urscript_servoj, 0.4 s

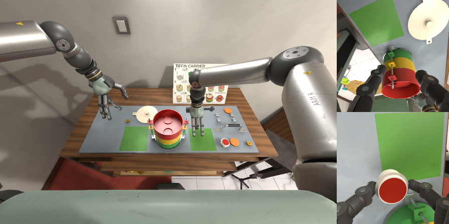R joints 100 20 -125 88 -69 18 -24, 512 -169 91, -20 -11 -97, -98 1 20, 44, tips 0 -32 145, 23 90 139, 0 30 146, -23 91 139. L joints 125 51 -125 103 -64 37 -61, 510 237 282, -10 -36 -93, 90 -42 6, 45, tips 0 44 145, 23 -92 137, 0 -18 157, -23 -92 137. Torso joints 799. Base. Head 0 52. Camera 132 1 699, 61 0 -79, 0 -100 0
servoj([1.7376, 0.3467, -2.1742, 1.5358, -1.2076, 0.3123, -0.4232]) # right
rq_move(166) # right
set_thumb([0.000, -0.032, 0.145]) # right
set_index([0.023, 0.090, 0.139]) # right
set_middle([0.000, 0.030, 0.146]) # right
set_ring([-0.023, 0.091, 0.139]) # right
servoj([2.1747, 0.8878, -2.1805, 1.8032, -1.1175, 0.6416, -1.0690]) # left
rq_move(164) # left
set_thumb([0.000, 0.044, 0.145]) # left
set_index([0.023, -0.092, 0.137]) # left
set_middle([0.000, -0.018, 0.157]) # left
set_ring([-0.023, -0.092, 0.137]) # left
set_torso([0.799])
set_base([0.000, 0.000, 0.0000])
set_head([-0.0014, 0.9073])

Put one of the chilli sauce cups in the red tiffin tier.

servoj([1.9634, 0.3672, -2.1686, 1.6338, -1.2841, 0.4816, -0.4059]) # right
rq_move(196) # right
set_thumb([0.000, -0.028, 0.145]) # right
set_middle([0.000, 0.024, 0.145]) # right
set_ring([-0.023, 0.095, 0.135]) # right
servoj([2.1760, 0.8884, -2.1802, 1.8036, -1.1183, 0.6422, -1.0691]) # left
set_thumb([0.000, 0.045, 0.145]) # left
set_base([0.000, 0.000, 0.0004])
set_head([0.0006, 0.9074])
